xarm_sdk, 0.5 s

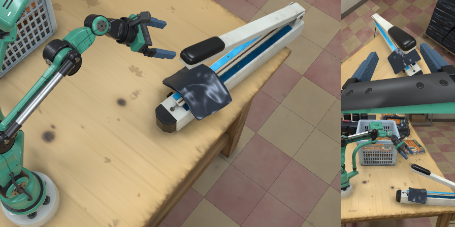R 386 252 343, 79 13 -60, 17 -99 0, 76. Camera 348 -358 1244, 3 42 -91, 100 -9 -1
arm.set_servo_cartesian([385.8, 252.0, 343.1, -180.0, -53.0, 9.6])
arm.set_gripper_position(849)

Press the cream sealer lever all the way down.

finish()
